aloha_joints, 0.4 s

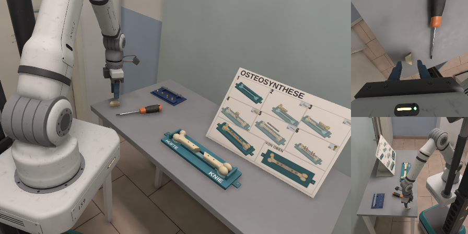R joints -97 31 114 0 35 58, 0 474 68, 0 -1 -100, 64 -77 1, 42. Torso joints 544. Base. Camera 433 -363 596, -15 82 -56, 96 26 12
[-1.696, 0.547, 1.998, -0.001, 0.606, 1.007, 0.38, 0.544, 0.000, 0.000, 0.000]

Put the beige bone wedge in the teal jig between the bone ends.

[-1.704, 0.570, 1.998, 0.002, 0.574, 1.004, 0.38, 0.544, 0.000, 0.000, -0.001]
